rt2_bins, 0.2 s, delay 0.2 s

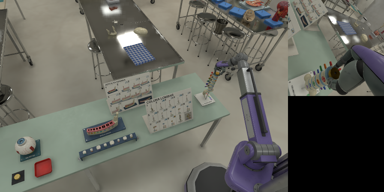R 510 -502 358, 0 0 -100, 100 0 0, 9, tips 16 27 122, 16 65 123, 7 35 85, -8 31 77, -18 32 69. Base. Camera 402 798 1390, 34 -55 -76, -83 -56 3

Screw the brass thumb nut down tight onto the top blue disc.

0 128 128 128 129 128 102 255 127 123 133 126 133 133 128 127 126 128 127 126 128 128 126 128 128 128
